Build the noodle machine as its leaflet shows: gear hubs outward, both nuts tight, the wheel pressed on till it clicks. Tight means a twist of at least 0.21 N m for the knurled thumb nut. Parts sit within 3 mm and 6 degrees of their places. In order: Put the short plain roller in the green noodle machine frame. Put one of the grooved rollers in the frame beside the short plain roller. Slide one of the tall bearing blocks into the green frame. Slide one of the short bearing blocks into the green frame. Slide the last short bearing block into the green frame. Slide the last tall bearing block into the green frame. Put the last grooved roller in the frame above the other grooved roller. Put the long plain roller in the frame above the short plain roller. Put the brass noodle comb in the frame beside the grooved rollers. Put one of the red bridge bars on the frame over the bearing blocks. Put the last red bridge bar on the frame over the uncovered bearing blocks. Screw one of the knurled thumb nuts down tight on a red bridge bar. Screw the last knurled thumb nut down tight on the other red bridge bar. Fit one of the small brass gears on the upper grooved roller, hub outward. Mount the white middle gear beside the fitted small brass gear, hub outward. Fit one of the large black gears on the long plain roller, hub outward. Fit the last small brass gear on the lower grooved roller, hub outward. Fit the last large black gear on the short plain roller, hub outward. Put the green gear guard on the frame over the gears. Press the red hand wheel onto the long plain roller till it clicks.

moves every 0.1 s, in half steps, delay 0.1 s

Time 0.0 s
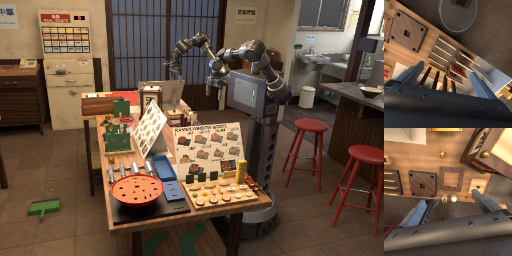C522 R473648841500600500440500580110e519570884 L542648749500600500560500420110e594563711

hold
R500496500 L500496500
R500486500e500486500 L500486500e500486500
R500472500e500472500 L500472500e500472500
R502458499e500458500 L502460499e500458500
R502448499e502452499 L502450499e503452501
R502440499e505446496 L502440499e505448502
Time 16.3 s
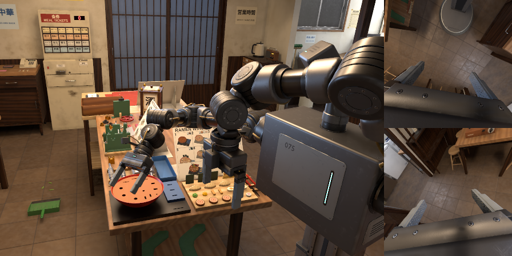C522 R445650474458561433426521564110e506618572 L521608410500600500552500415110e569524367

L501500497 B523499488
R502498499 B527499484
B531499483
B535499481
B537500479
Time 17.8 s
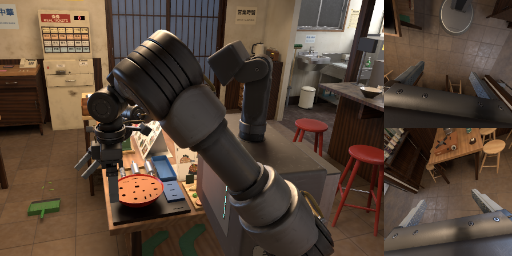C522 R399650501439561450452521585110e488618574 L449608416500600500521500402110e476524360

L496502502 B567498453
B570497449
B572497447
R499502503 B572497448
B575497447
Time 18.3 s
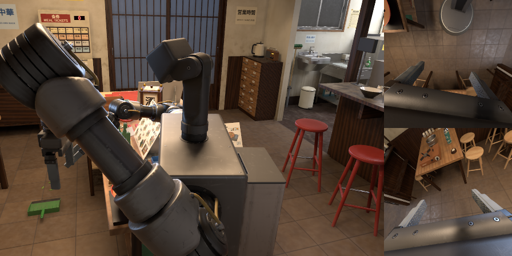C522 R381650519432562461466521592110e481618576 L417609427500600500505500400110e439524367

B575496446
B576496445
B577496445
B579496445
B578496445
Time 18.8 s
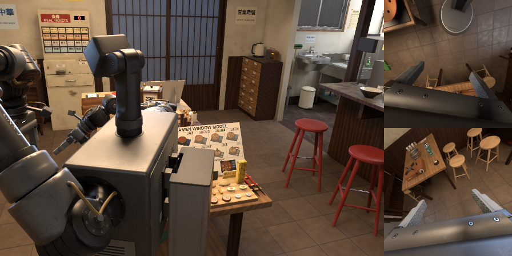C522 R363650545425561475485521597110e473618581 L380608448500600500485500401110e390524384

B579496444
B579496444
B579495444
B578495444
B578496446
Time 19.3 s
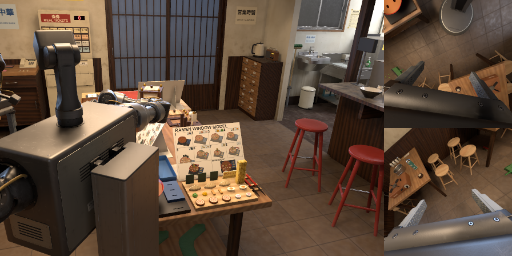C522 R351650576422562491505521598110e466618588 L347609477500600500465500406110e343524413

B578496448
B577496446
B576496446
B575496448
B573496449
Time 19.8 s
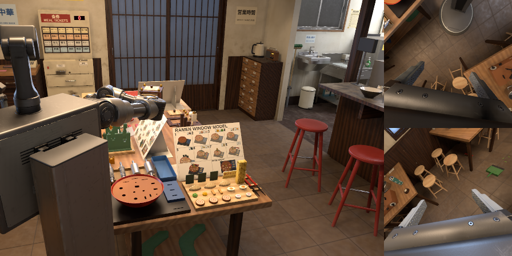C522 R344650607422562507525521595110e459618596 L321609511500600500447500415110e304524449

B572496450
B570496452
B568496453
B566496455
B564497457
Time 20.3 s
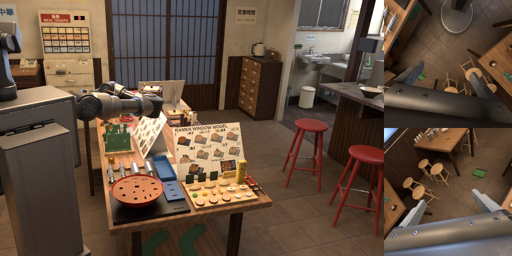C522 R345650637424562522542521588110e456618604 L304609547500600500432500427110e276524489

B562497460
B559497462
B557498463
B554498466
B552498467
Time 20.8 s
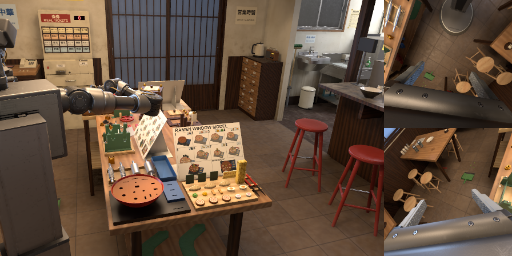C522 R350650662429562534556521580110e454618612 L295609580500600500421500438110e258524527

B548498469
B545499472
R499498498 B542499474
R499498498 B538499476
B535499478
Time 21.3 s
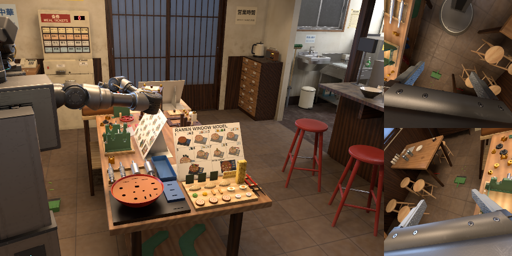C522 R356650681433562542565521573110e453618618 L291609606500600500414500449110e248524558

B532500481
B528500484
R497500499 L498500496 B524500485
B521500486
B517500488
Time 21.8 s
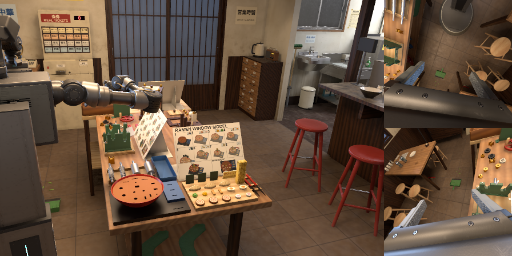C522 R360650693437562547571521568110e453618623 L290609623500600500411500455110e244524578

B514500490
R501498497 B510500493
B506500495
L499498498
hold
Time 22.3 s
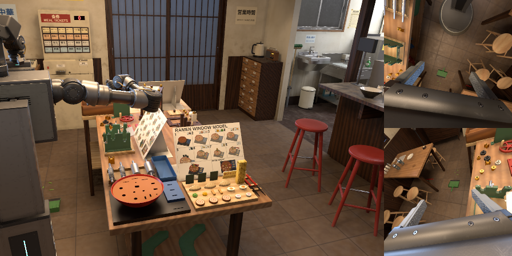C522 R362650698438562549572521566110e452618626 L290609630500600500409500458110e242524586

hold
hold
hold
hold
hold
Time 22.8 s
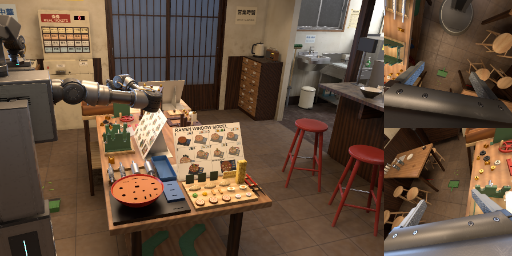C522 R362650697438561549573521565110e453618625 L290608629500600500409500458110e242524587

hold
hold
B502500500
B506500499
B513500498
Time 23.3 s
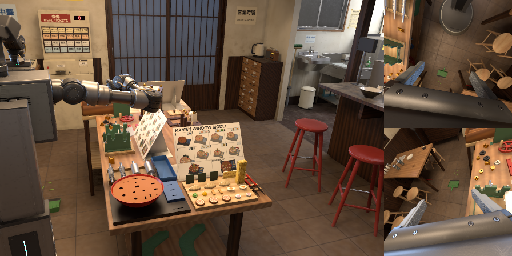C522 R363650697438561549573521565110e453618625 L290608629500600500409500458110e242524587

B520500497
B527500496
B532500496
B538500495
B544500493
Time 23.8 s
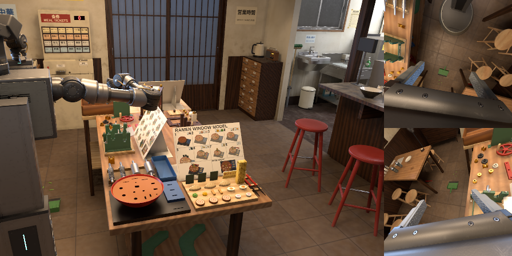C522 R361650707439561550574521564110e450618633 L287608640500600500408500460110e238524599

B550500491
B555500490
B558500488
B563499487
B567499486
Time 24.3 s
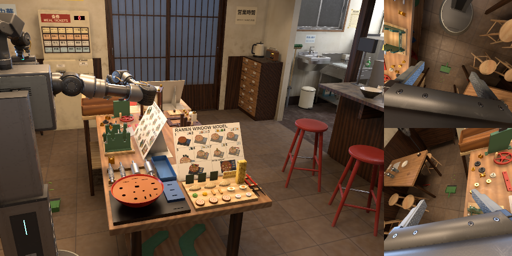C522 R355650729441561552576521562110e442618653 L280608665500600500407500463110e230524625

B570499487
B572499487
B574499486
B575499486
B576499485
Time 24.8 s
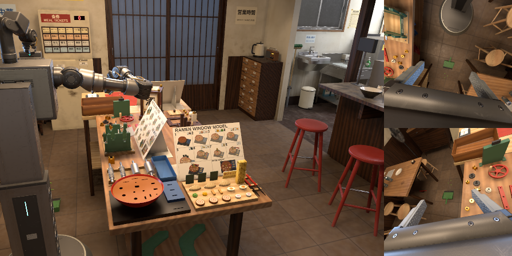C522 R351650761444562555579521558110e433618680 L272608701500600500405500468110e220524663

B577499485
B576499485
B574499486
B573499486
B570499487
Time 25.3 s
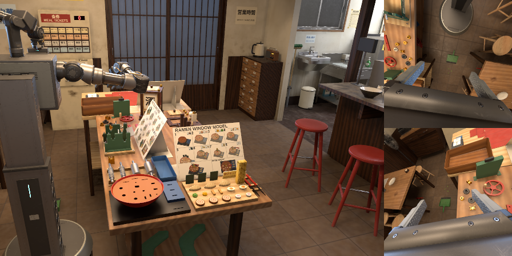C522 R347650796447562558582521553110e425618711 L265609740500600500404500473110e211524705

B567499487
B564499488
B559499489
B556499489
B551499490
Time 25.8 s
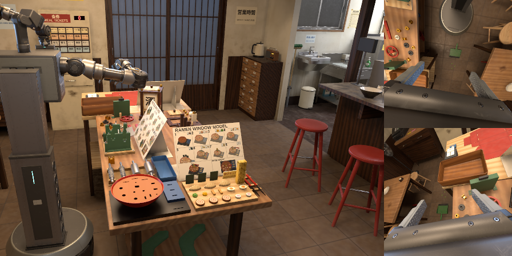C522 R346650826449562560584521549110e419618737 L261609775500600500403500477110e205524742

B546500492
B541500494
B535500493
B528500493
B522500496
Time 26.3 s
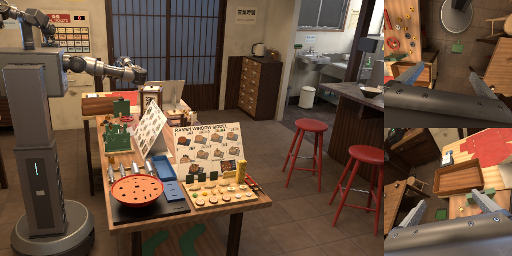C522 R345650847451562562586521547110e416618755 L259609798500600500402500480110e202524767

B515500497
B508500497
B503500495
B500500487
B499500472
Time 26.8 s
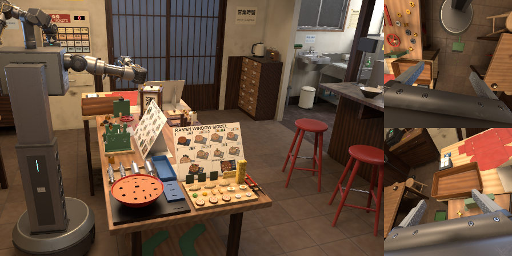C522 R345650853452562562586521546110e415618761 L259609805500600500402500481110e202524775

R503500497 B500500457
R506500498 L506500500 B500500444
B500500435
R504500498 B500500428
B500500425
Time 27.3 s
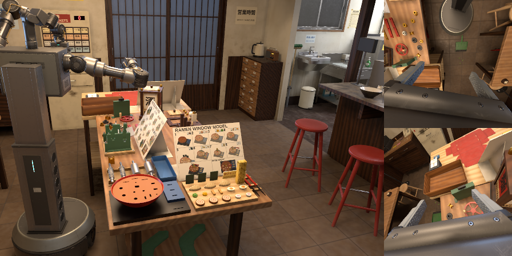C522 R368650838463562569593521532110e422618736 L274609804500600500400500497110e213524784

B500500424
B500500427
B500500433
B499500442
B500500453
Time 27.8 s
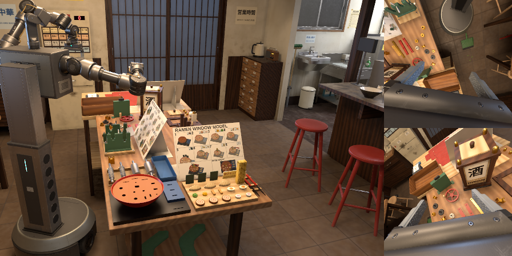C522 R398650806482561577598521506110e424618694 L300608798500600500403500523110e235524795

R496498502 B500500468
B500500483
R494500507 L495500504
B500500499
R497500503 B500500498
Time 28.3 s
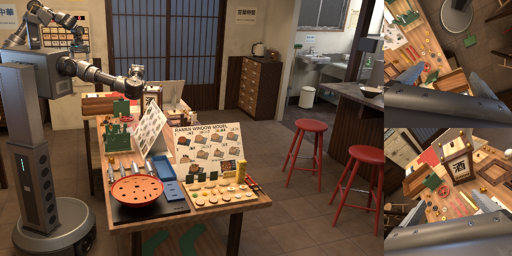C522 R408650792490561578598521496110e421618678 L309608794500600500406500534110e244524797

B500500496
B500500494
B500500492
B500500490
B500500489
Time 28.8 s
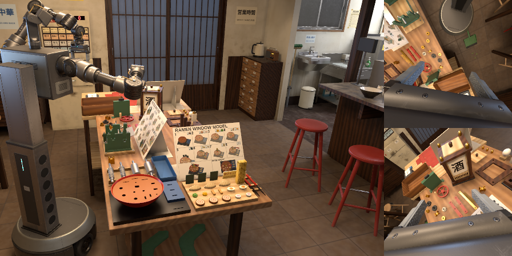C522 R409650789492561578598521494110e421618674 L310608793500600500406500535110e246524798

B500500488
B500500487
B500500486
B500500485
B500500484
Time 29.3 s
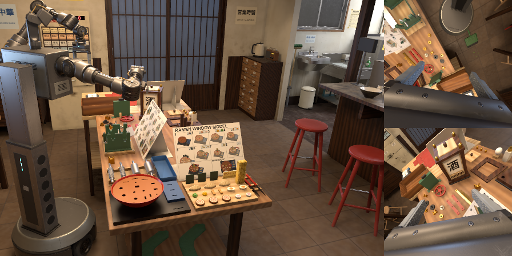C522 R412650784495562579597521490110e419618668 L314608792500600500408500539110e250524799

L498500501 B500500483
B500500483
B500500482
B500500482
B500500482
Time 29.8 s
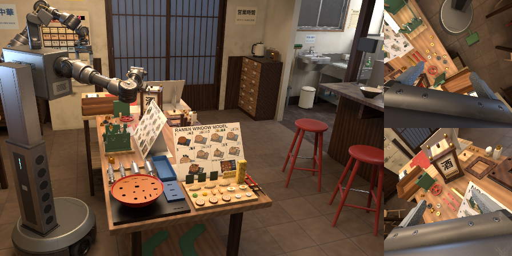C522 R417650774500561579597521484110e417618659 L319608789500600500411500545110e255524799

B500500482
B500500482
B500500481
B500500482
B500500483
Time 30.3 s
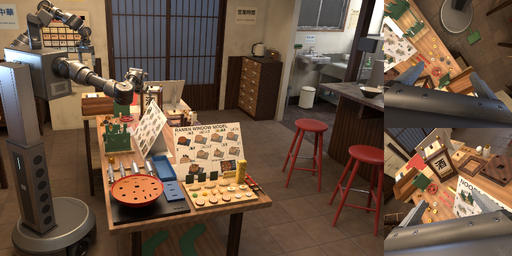C522 R421650764505561579595521478110e413618649 L324608785500600500414500551110e261524800

B500500484
B500500484
B500500485
B500500486
B500500487
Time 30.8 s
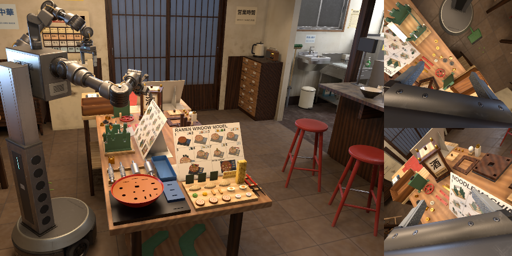C522 R424650755510561578594521472110e409618640 L328608781500600500417500556110e267524800

B500500488
B500500490
B500500492
B500500493
B500500494
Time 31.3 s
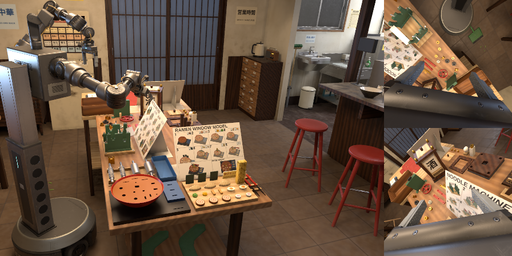C522 R426650748513561578593521468110e407618635 L331608779500600500419500559110e270524800

B500500495
hold
hold
hold
hold
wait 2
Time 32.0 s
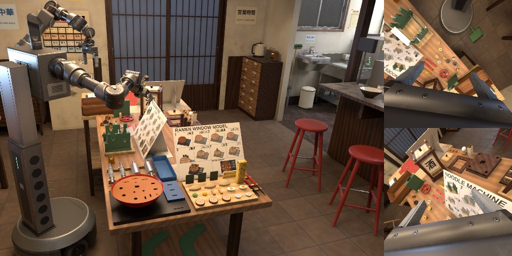C522 R426650746514561578592521467110e405618633 L332608778500600500420500560110e272524800

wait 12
B500500501
B498500507
B493500518
B488500532
R494498502 L494498500 B484499545
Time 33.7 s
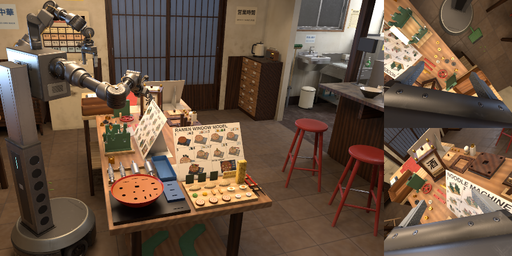C522 R424650750511562578593521470110e406618635 L329609779500600500418500557110e269524799

B481499556
B477499565
R498498501 B474498571
R500498500 L499500498 B473498578
B472498579
